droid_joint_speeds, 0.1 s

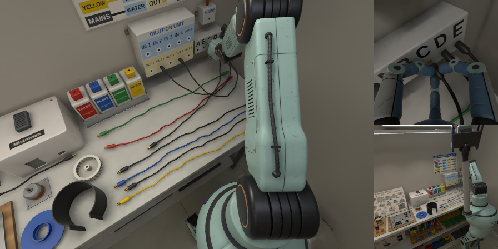R joints 31 47 91 -23 -24 156, 659 -370 122, 79 -32 -52, -60 -50 -62, 11, tips 0 -11 130, 14 6 132, -14 6 133. Torso joints 307. Base. Head -32 58. Camera 28 173 695, 45 -28 -85, -53 -85 0

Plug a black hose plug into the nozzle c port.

[0.04, 0.05, -0.01, -0.17, -0.22, 0.14, 1.00, 0.000, 0.015, -0.014, -0.025, -0.014, -0.021, 0.022, -0.002, -0.029, 0.000, 0.000, 0.000, 0.00, 0.00, 0.00]
